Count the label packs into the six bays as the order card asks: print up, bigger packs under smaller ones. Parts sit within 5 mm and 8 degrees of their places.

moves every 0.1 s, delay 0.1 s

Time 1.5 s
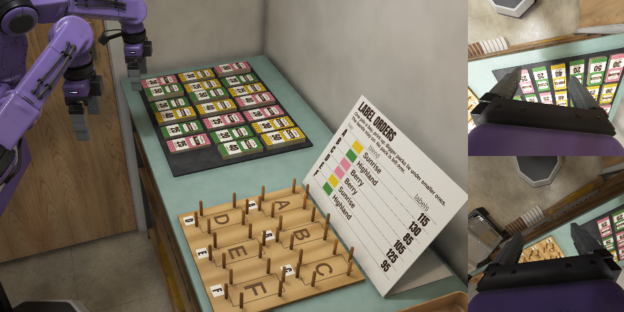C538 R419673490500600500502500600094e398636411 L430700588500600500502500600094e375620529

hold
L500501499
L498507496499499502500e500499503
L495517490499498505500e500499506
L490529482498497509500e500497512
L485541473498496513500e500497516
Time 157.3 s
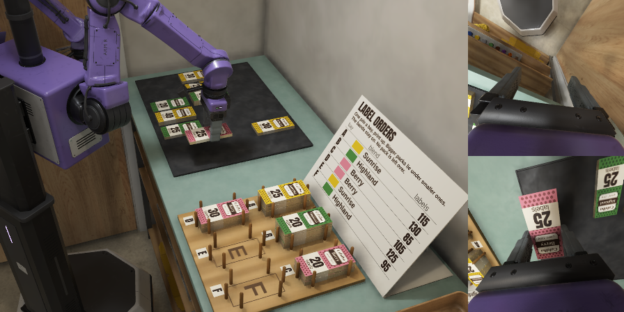C538 R487724551491600498467499594057e426616544 L378731627500600500436500577094e319618622

R532500435e529511518
R526501433e530512519
R521501431e531511510
R515501429e531508498
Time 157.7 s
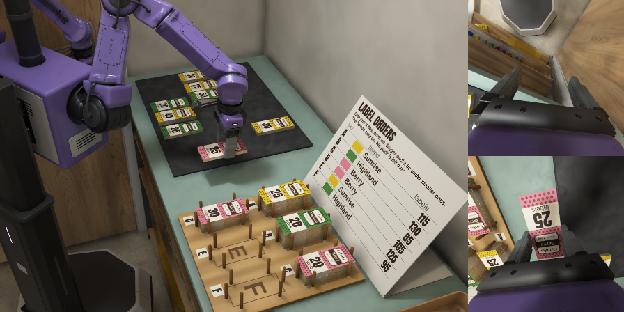C538 R497724531491600498467499594057e435618547 L378731627500600500436500577094e319618622

R509501428e530507492
R503502428e529505485
R498503428e526504479
R494504432e525504479
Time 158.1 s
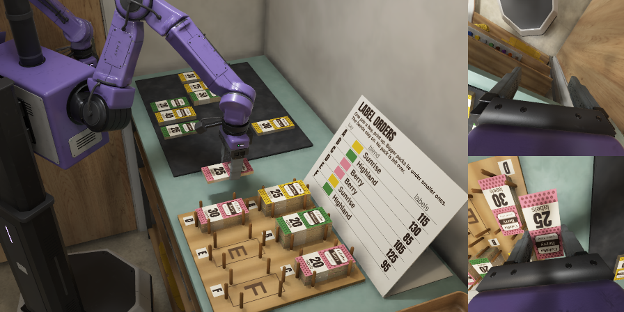C538 R500724508492600498467499594057e445620546 L378731627500600500436500577094e319618622

R490506437e524506481
R491508451e521506486
R492509465
R495509481
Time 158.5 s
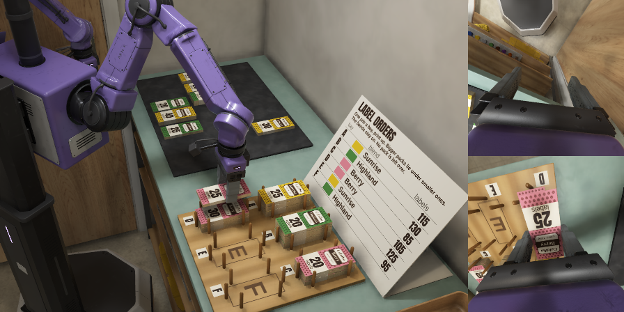C538 R497726489492600498467499594057e452622539 L378731627500600500436500577094e319618622

R497507491
R499504497
hold
hold
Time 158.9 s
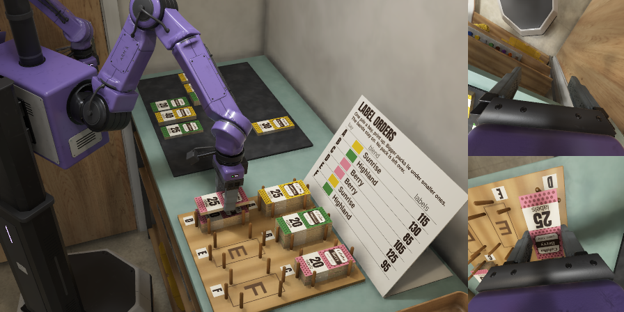C538 R496728486492600497467500594057e455622536 L378731627500600500436500577094e319618622

hold
R500503500
R500507500
R500512500
R500515500
R500516500
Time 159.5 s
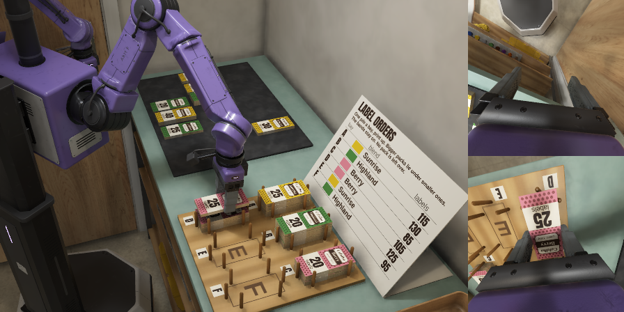C538 R496730486492600497467500594057e456623536 L378731627500600500436500577094e319618622

R500515500
R500511500
R500507500500500500512
R500503500
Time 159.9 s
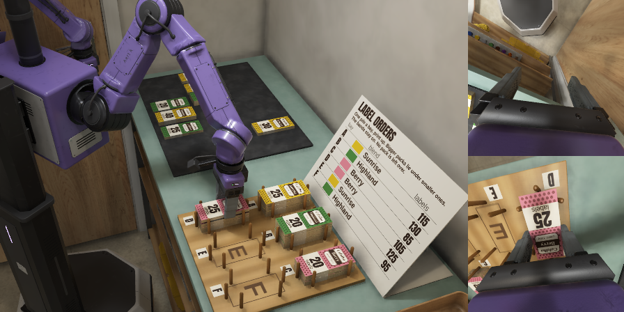C538 R496735486492600497467500594057e459624534 L378731627500600500436500577094e319618622

hold
hold
R500499500
R500491501
R500481504
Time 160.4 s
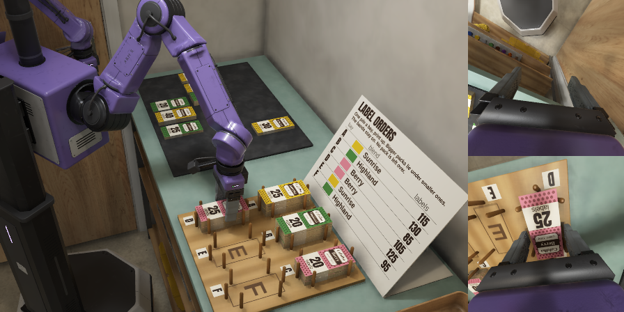C538 R496736486492600497467500594069e459624534 L378731627500600500436500577094e319618622

R503471517
R506468534
R509473552500500499500e472496536
R510481563e472499539
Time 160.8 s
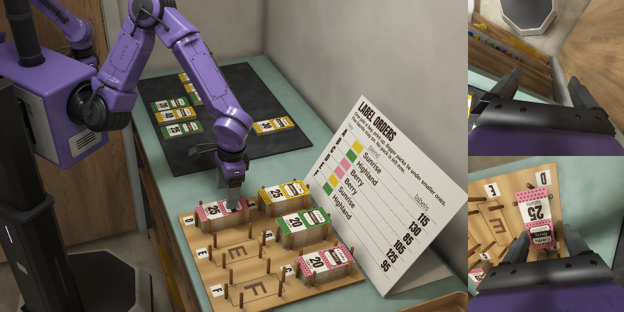C538 R498726494492600497467500594069e452622541 L378731627500600500436500577094e319618622

R508490570e473502538
R506495572501500499500e473503534
R502499573e472504531
R498500573e471505529
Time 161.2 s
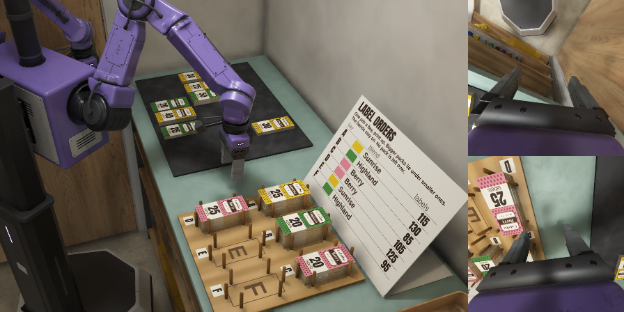C538 R500724516494600497467501594069e443623553 L378731627500600500436500577094e319618622

R494501574502500499500e470506527
R491502574
R487502573502500498500
R482502572e467500510
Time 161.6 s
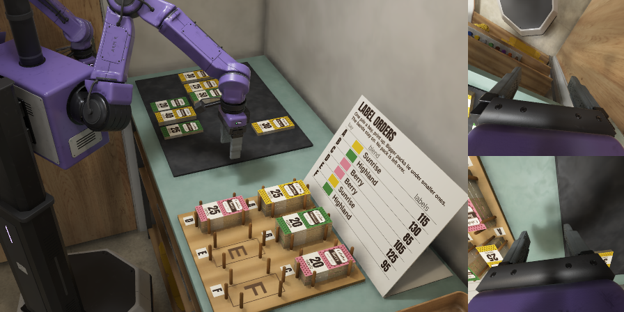C538 R499724537495600498467500594069e435624560 L378731627500600500436500577094e319618622

R478502570e468493497
R474501569501500499500e473488486
R470501567502500498500e477487481
R467501566e480487479
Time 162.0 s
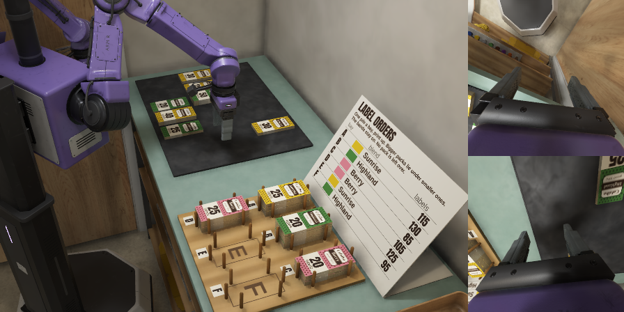C538 R492725559496600498467501594069e425624562 L378731627500600500436500577094e319618622

R463501564e484489479
R459501562502500499500e489490480
R456501560e492491481
R453502558502500499500e496492483
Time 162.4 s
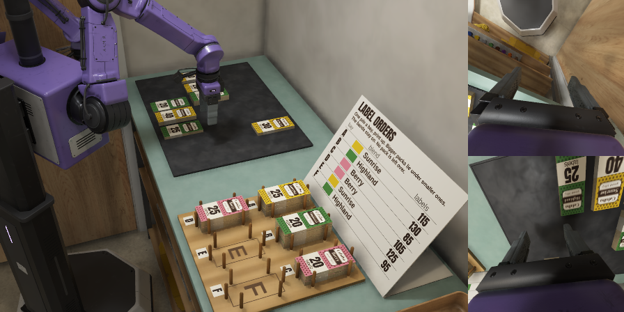C538 R478725582498600499467501594069e418620555 L378731627500600500436500577094e319618622

R450504555e500494487
R448507553502500499500e504496491
R449513548e510498498
R452519542e515501504
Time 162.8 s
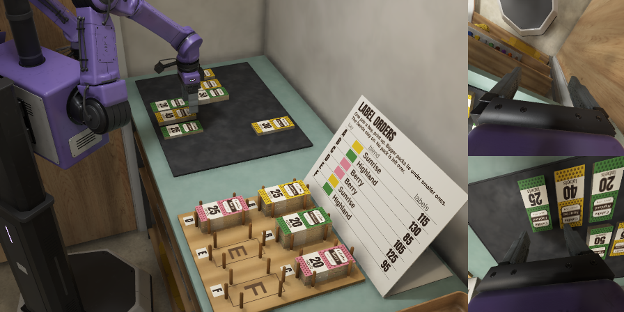C538 R463727598500600499467501594069e418619552 L378731627500600500436500577094e319618622

R463522531501500500500e519503508
R476522520e520504508
R488517511e518503505
R495511505e515502502
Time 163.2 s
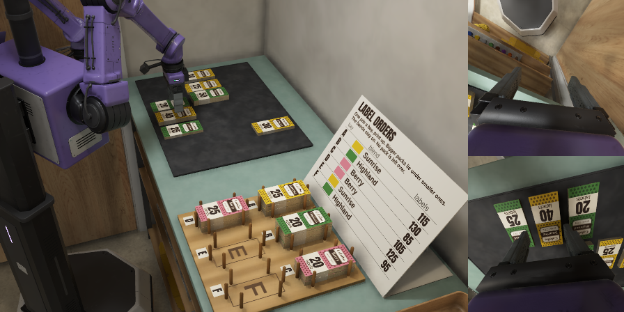C538 R453733606501600499467501594069e422619554 L378731627500600500436500577094e319618622

hold
R499502500
hold
hold
hold
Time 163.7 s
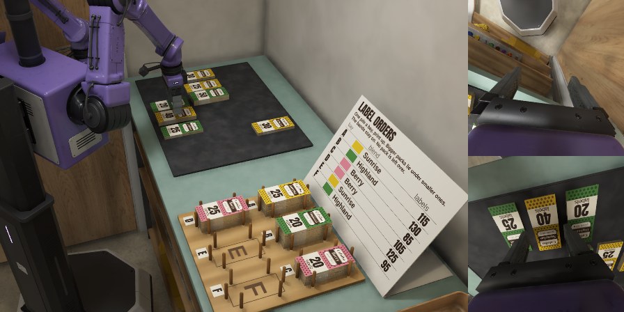C538 R453735607500600500467500594069e425620555 L378731627500600500436500577094e319618622

R500506500
R500513500
R499518500
R500520500
R500519500
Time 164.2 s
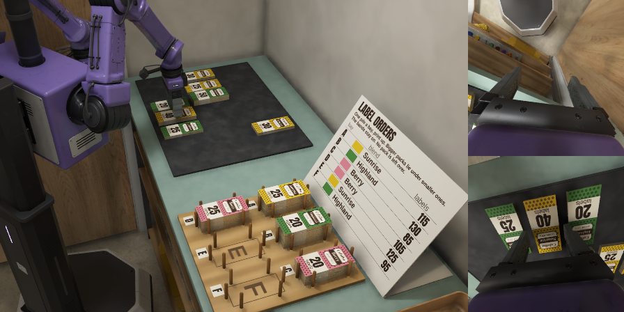C538 R452739607500600500467500594069e427622558 L378731627500600500436500577094e319618622

R500516499
R500512499
R500508500
hold
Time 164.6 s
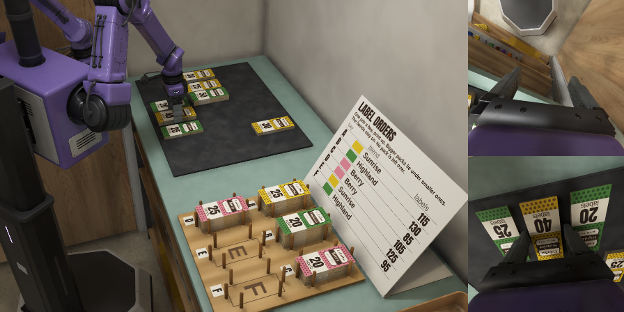C538 R452744607500600500467500594069e428623560 L378731627500600500436500577094e319618622

hold
hold
R500500500500500500460
R500500500500500500460
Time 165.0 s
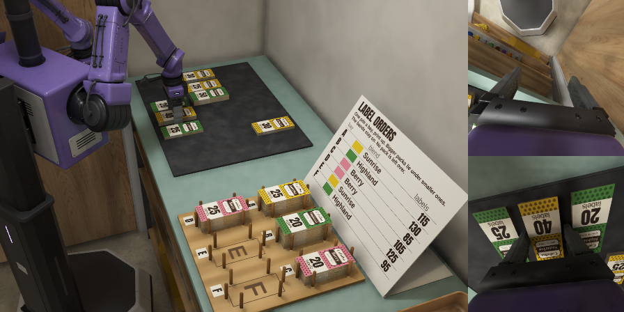C538 R452745607500600500467500594069e428624561 L378731627500600500436500577094e319618622

R500500500500500500460
R500500500500500500490
R500498500500500500490
R500490500500500500490
R501479499
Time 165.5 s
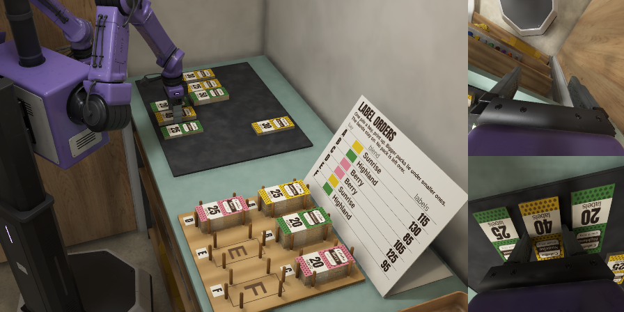C538 R453745607500600500467500594057e428623561 L378731627500600500436500577094e319618622

R507464495
R516454490
R530453481
R542460473
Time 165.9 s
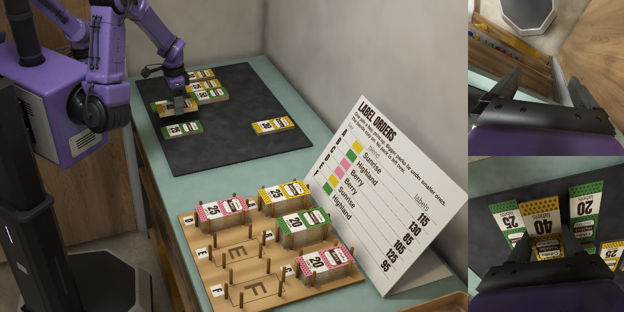C538 R455734605500600500467500594057e426620555 L378731627500600500436500577094e319618622

R551471466
R555480462
R557488458
R556494455
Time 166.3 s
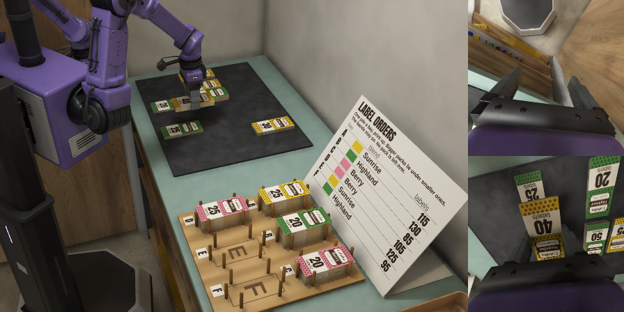C538 R471724595500600501467499594057e431616544 L378731627500600500436500577094e319618622

R555498452
R553500450
R551500447
R548500445e518502479
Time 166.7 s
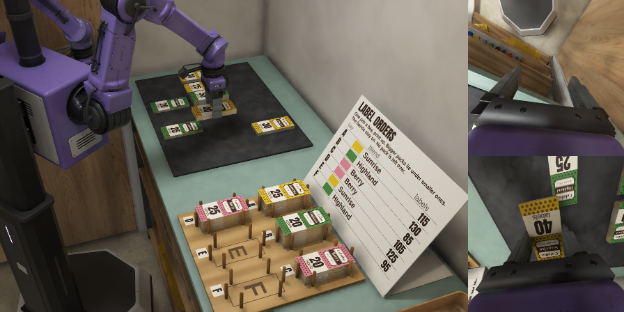C538 R488723580499600500467499594057e439616536 L378731627500600500436500577094e319618622

R545501442e513502484
R541501440e510502489
R538501438e508502492
R534500436e507502492
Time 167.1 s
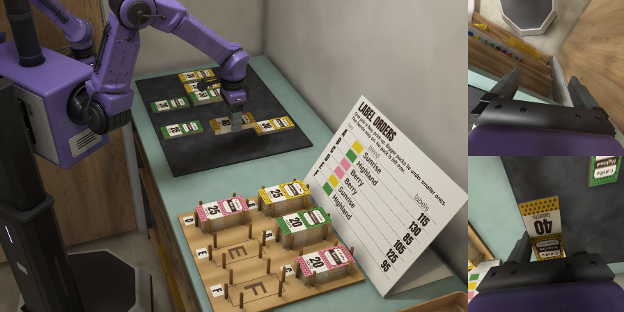C538 R504724559500600501467499594057e445617529 L378731627500600500436500577094e319618622

R530500434e507502492
R526500432e507502492
R522500430e507502492
R517501429e507503492
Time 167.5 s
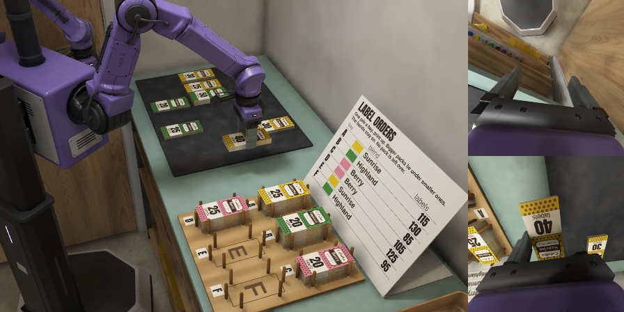C538 R513724538500600501467499594057e447617525 L378731627500600500436500577094e319618622

R513501428e506503491
R509500427e506503491
R504500427e506503491
R500500427e507503491
